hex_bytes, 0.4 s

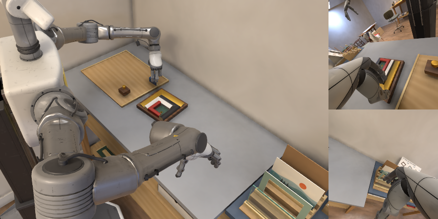R 109 817 596, 0 100 0, 91 0 42, 104, tips 9 -10 133, 25 112 135, 6 113 135, -11 113 131. L -43 1080 1379, -2 100 1, -19 -1 98, 26, tips 15 -29 134, 25 -72 135, 6 -72 135, -11 -43 71. Base. Camera 1194, 1 69 72, 100 -1 0

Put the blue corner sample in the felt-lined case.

8048017FF800800800000800800800800800800800800800800800800701C208E976782F26FBE6800800800800800800800800800800800800800800800
